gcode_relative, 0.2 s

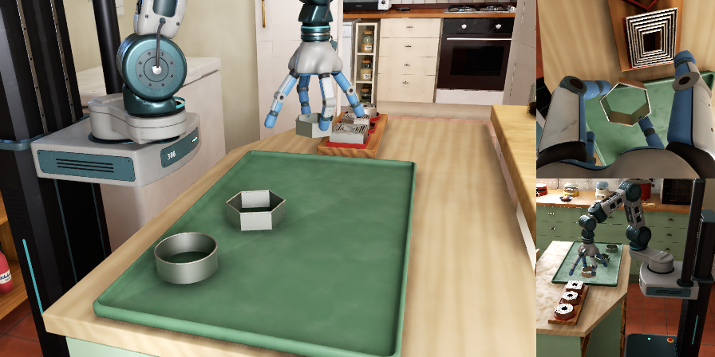R 455 112 104, 0 0 -100, 58 -82 0, 73, tips 0 -46 157, 105 0 152, 0 46 157, -101 0 154. Base. Camera 673 -891 383, -29 88 -38, 95 30 -3

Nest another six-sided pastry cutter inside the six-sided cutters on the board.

G91 G1 X16.4 Y51.6 Z0.3 A-0.2 B-0.1 C-1.4 S58.1
M100 (index) -2.6 0.0 1.4
